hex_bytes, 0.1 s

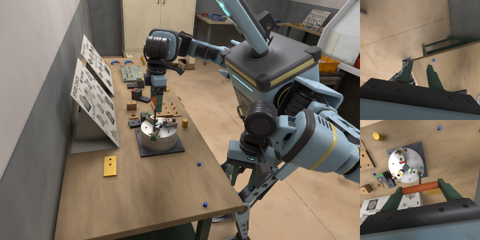R -60 426 796, -1 100 0, 29 1 -96, 89. L 208 479 463, 0 100 0, -97 0 23, 36. Base. Camera 661, 4 53 85, 100 -8 0

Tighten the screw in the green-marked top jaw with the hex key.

800800800803800A4547F800800800800800800AC5800800800
